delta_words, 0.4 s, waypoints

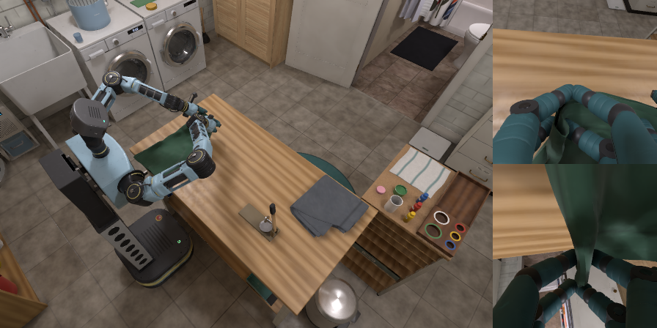R -161 1177 1074, 34 73 60, -76 -16 63, 3, tips 19 0 130, 19 19 130, -19 5 132, -19 -5 132. L -232 1175 1153, 60 73 35, 64 -17 -75, 0, tips 19 3 132, 19 -7 133, -19 -26 130, -19 -10 124. Base. Camera 1334, 0 82 57, 100 -1 0

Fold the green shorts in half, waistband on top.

R left 8 up 13 near 7 tipaway 2 tipright 2 close 3t499522485i500464480m500464472r500536472 L left 6 up 12 near 7 tipaway 2 tipright 2t500474483i500540469m500530488r500481484 B500500500
